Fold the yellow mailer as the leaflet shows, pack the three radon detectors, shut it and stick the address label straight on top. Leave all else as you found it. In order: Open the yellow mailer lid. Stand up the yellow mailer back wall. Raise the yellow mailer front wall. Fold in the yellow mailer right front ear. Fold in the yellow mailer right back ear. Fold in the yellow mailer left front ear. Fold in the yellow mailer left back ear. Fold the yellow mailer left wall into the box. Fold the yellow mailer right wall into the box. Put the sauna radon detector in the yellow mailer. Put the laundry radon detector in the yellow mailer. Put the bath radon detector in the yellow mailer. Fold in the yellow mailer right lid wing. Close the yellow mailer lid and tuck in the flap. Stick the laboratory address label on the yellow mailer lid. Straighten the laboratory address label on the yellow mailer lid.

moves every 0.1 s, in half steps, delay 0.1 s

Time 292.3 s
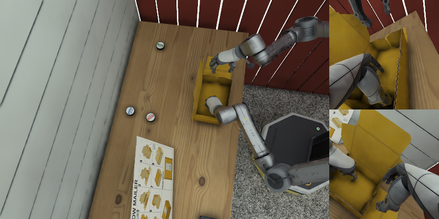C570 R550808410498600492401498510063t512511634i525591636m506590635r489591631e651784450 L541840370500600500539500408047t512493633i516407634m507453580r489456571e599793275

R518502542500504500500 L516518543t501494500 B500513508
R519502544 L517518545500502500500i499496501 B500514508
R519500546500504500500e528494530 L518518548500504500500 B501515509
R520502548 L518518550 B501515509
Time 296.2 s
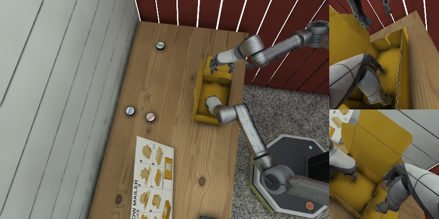C570 R550808409498600492401499510064t511502635i521603637m505561617r486566621e659775437 L540840371500600500539500408046t511493633i517409634m507453580r489456571e595787273

Rt498490499i495506499m501486464r503477451 Li500499500
Rt499493498i498502499
Rt500497499i499503499m501498493 Li500498500
Rm500500497r500500497
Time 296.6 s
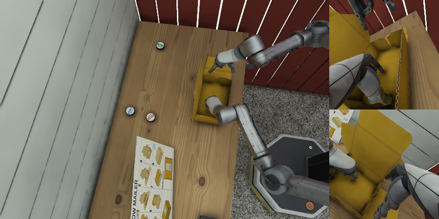C570 R550808409498600492401499510070t509491633i517607636m507547582r489543573e659775437 L540840371500600500539500408045t512492633i517409635m507453580r489456571e595787273

L501502498i499498500
Rm500500499 L501508498i499498500
L501514498
L501520498i500497500
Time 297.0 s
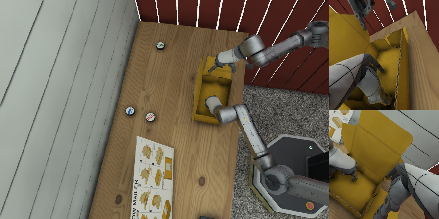C570 R550808409498600492401499510073t509490633i517612634m507547580r489543571e659775437 L540840371500600501539501408046t512493633i516408635m507453580r489456571e595787273

L501522496t500499500
L501526496i500496500
Lt500498500
Li500495500
hold
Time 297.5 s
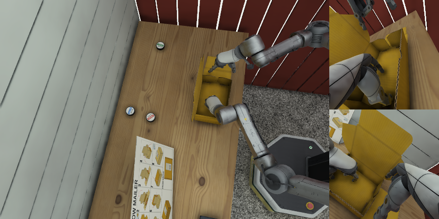C570 R550808409498600492401499510073t509490633i517612634m507547580r489543571e659775437 L540840371499600500539501408046t512493633i516408634m507453580r489456571e595787274

Lt500497500i500494500
hold
R499502502t501504501i500498501 L501528496
R498504506502502501500t500505501 Li501493500
R498506508503504499500t501512502i500491502m500500499r500501499
R497508510503506499500t500502500i499497500m500500501r500501500 Lt501496501
R497510510502506501500t500503500i499496500m500500501 Li501493501
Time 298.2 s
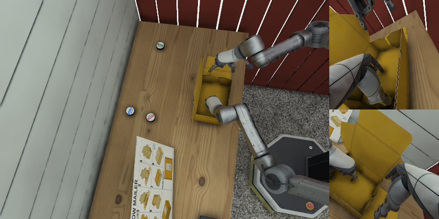C570 R550808410498600493401499512062t510498634i517605636m507547580r489544571e658775436 L540841371499600500539500408046t512493633i516408634m507453580r489456571e595787274

R497510510502506501500t500498500r500500501 Li501492501
R497508510503506499500t500507501i500493501m500500498r500500499
R497508510503506499500t500500499i500499500m500500499r500499500
R496510511504506499500t500503499i500497499 Li501491499
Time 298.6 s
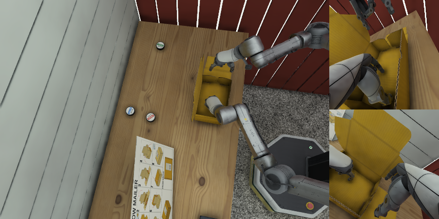C570 R549810412498600495401499516057t510501635i516601636m507547580r489544571e658776436 L540840371499600501539501408046t512493633i516408635m507453580r489456571e595787274

R496510511504506499500i500499499m500500501r500500501 Li501490499
R497508510t501504500i500497500 L501526496t501495500i500490499
R497508510502504501500t501505500i500495500
R497510510502506501500t501505500i500495499
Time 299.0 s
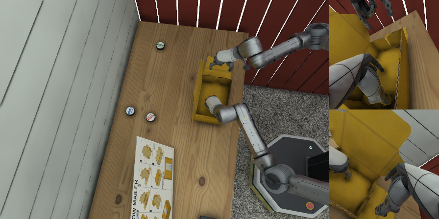C570 R549811414498600497402499520054t511503634i516598635m507547580r489544572e658777435 L540840371500600500539500408048t512493633i517404634m507453580r489456571e595787274

R497512510503506499500t501505498i500496498 Li500495500
R497514510504506499500t501505497i500495495 L501526498
R497518510504506501500t501505495i500495495 Li500496501
R498530508502506501500t500506500i500494500m500500499r500500499 L501528496i499496501
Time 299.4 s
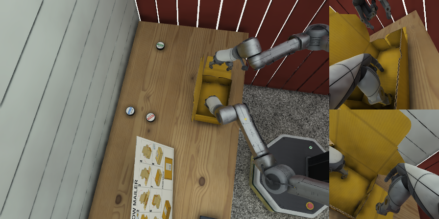C570 R548814416498600499403499524042t512510631i516590632m507547580r489544572e658779434 L540841371500600500539500408048t512493633i517404634m507453580r489456571e595786274

R498558508t500500499i500500499m501500500 Li499496500
R498576499503502499500t500498500i500502501m500500501 L501528496t501494501i499497500
R495568482i500503500m500500501
R491544463t499497502i500504503
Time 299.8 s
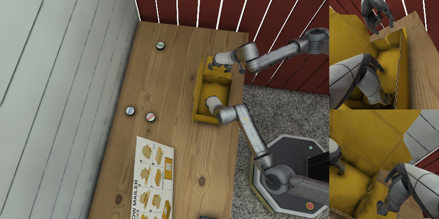C570 R548825417499600501404499526041t513511630i516590631m507547581r489544571e658784429 L540840371499600500539501408048t512493633i516405635m507453580r489456571e595787274

R490522453t500499502r500500501 Li499497499
R490506453t499499502 Lt501493500i500498499
R491500462t499497502i500503502
R493500470t500499502
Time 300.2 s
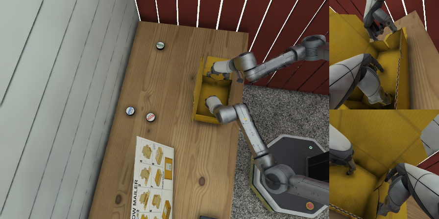C570 R546829408498600501404498526045t512509632i516593634m507547581r489544572e655788425 L540841371500600500539500408048t512493633i516405634m507453580r489456571e595786274

R493502477t499495502i501505502
R493502477t499497501i501502501 Li499499501
R495502477t499494500i501505500 Lt501492500i499500501
R494500479t499492499i501507500
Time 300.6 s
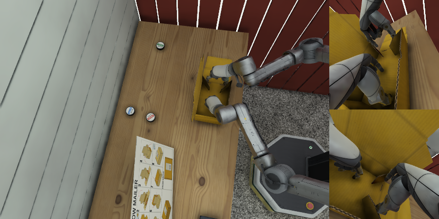C570 R545829403499600501404498526052t511504635i516598636m507547581r489544572e653789422 L540841371499600500539500408048t512493633i516405634m507453580r489456571e595786274

R495502482500502500500t499490499i501509500
R497502484t499491499i501507499 Li500501500
R496502486t499491498i501507498 Li500501501
R495500488t499491498i501507498 Li500502501
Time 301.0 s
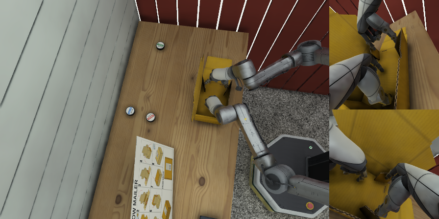C570 R544829400499600501404498527066t509495634i517606636m507547581r489544572e652791420 L540841371499600500538500408048t512493633i516404634m507453580r489456571e595786274

R497502491i500510497
R497502491t499494498i500510496
R497502489i500508497 Li500503500
R497502489 Lt501492501
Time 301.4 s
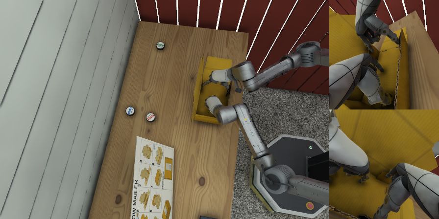C570 R543829397499600501404498527074t509489632i517613634m507547581r489544572e651791419 L540840371499600501539501408048t512493633i516405635m507453580r489456571e595787274

Rt500498499i500505498e495496503
R500502500498500499500t500502501i500499500 Li500503500
R503500511t501503502i501496502 Li500503500
R505498523t501505501
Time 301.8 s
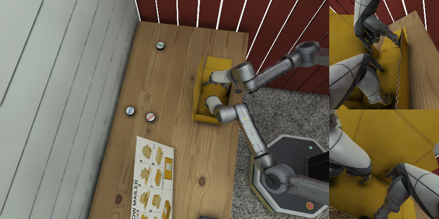C570 R543829397499600500404499527072t509491633i516612634m507547581r489544572e651790420 L540840371500600500539500408048t511493633i516405634m507453580r489456571e595786274

R505496529i500496500
R505496529t500509501i500492502m500500499r500500499 Li500504501
R506496527t500520501i500480503m500500496r500500497 Lt501491500
R507492530t501531500i501470501 L502530494
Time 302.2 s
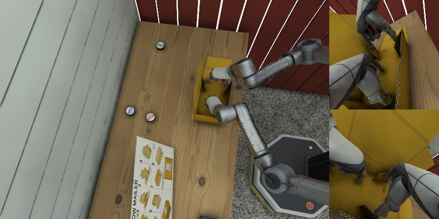C570 R545828402499600500404499527058t510500635i516603637m507547580r489544571e653788423 L540840371500600500539500408048t511493633i516406634m507453580r489456571e595786274

R507484532t500526499i501475500m500500496r500500497
R506478533t500518496i502483496m500500497r500500497 Li500504500
R507474536t498506498i500495497m500500497r500500497
R507470532500498500500t496478500i498522499m500499500r500500499 Lt501490501
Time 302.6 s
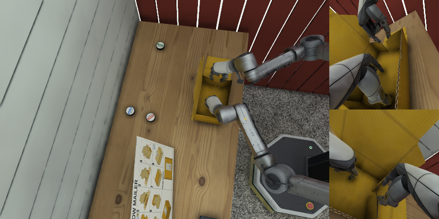C570 R546824409499600500404499527013t515530633i518571636m507547575r489544567e655785427 L540840371499600500539500408048t511494633i516406634m507453580r489456571e595786274

R505464529t496475501m500500506r500500505 Li500505501
R505460525t497483500i499516500
R505460525t499500500i500498500m500501503r500500503
R504466520t500500498i500500498m500500501r500500501 Lt502489500
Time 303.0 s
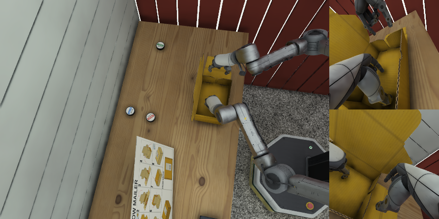C570 R547816415498600500404498526046t512508634i516594636m507547580r489544571e657780432 L540840371499600500539500408048t511494634i516406635m507453580r489456571e595786274

R503480511t500504500i500497500
Rt499497499i500503499 Li501505500
R498502499t500498499i500501499
Rt500498499
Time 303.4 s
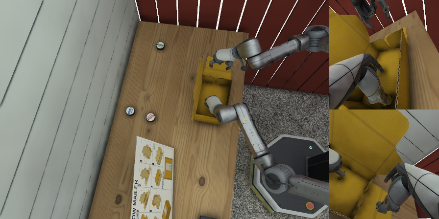C570 R548812417499600500404499526043t512510633i516592635m507547580r489543571e657779433 L540840371499600500539500408048t511493633i516406635m507453580r489456571e595786274

R501502504500496500500t500501498i500499498
R505502512501482503500t500504500i500497500
R508502521500470506500t500500499i500500499
R510504526498466506500t500502499i500499500
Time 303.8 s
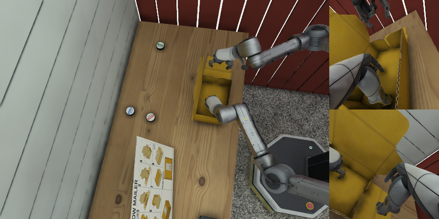C570 R548812419497600501402497518041t512511632i516591633m507547580r489543571e660776436 L540840371499600500539500408048t511494633i516406634m507453580r489456571e595786274

R510504528498466506500t500507499i501493499m500500498r500500498
R510502528498464506500t500501498i500499498m499500500r501500500
R510502528498464506500t501501496i500498495m500500501r500500501
R510502528496466505500t500503500i500497500m500500499r499500500
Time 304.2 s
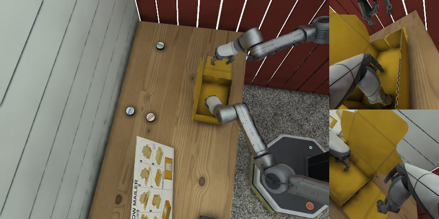C570 R550812424493600499401493492037t513514630i516587631m506547580r490543571e666769442 L540840371499600500539500408048t511494633i516406634m507453580r489456571e595786274

R510502528496466505500t500498500i500502500m500500499r500500499 Li501506501
R508502528498464506500t500501497i500499497m500500501r501500500 Lt502488501
R510504528498464506500t500502498i500499499m500500501r500500501
R509508530498466506500t500498500i500502500 Li501506500
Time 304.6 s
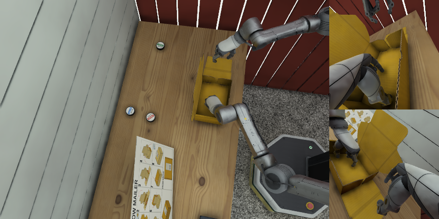C570 R552813430490599495406489468035t513515627i516586629m507547580r490543571e667760447 L540840371499600500539500408048t511493634i516406635m507453580r489456571e595786274

R508510534498466506500t500501498i500499498
R507518536496464505500t501502495i500497495 L502530494
R506528540495466503500t501504495i500496495 Li501507500
R501550544494472500500t501503497i500496497 L502528492t502488500
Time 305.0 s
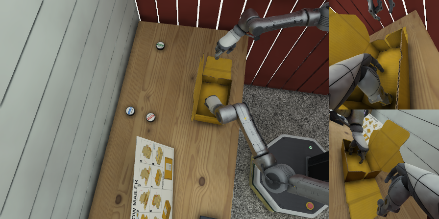C570 R554815437488599490417484446032t514517624i516584626m507547580r489543571e664759447 L540840371500600500539500408048t511494634i516406634m507453580r489456571e595786274

R497570547494480498500i500496499
R497584543495490496500
R498584533497496497500t500502500i500498500
R499576516t500503500
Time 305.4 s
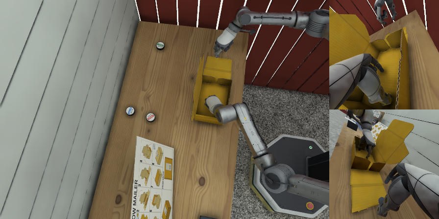C570 R554830447490598484424482437028t515519622i517579624m507547580r489543571e652766440 L540840371500600500539500408048t511493634i516406634m507453580r489456571e595786274

R499556504501500498500i501496499 Li500507501
R500530500t500498500i500499500
R500510500t500501500i500501500 Lt502489500
hold
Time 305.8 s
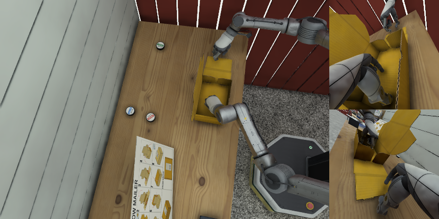C570 R554839448491598483425482437026t515520622i517577623m507547580r489543571e648769437 L540840371499600500539500408048t511493634i516406635m507453580r489456571e595786274

Ri500501500 Li501508500
hold
hold
R498500499
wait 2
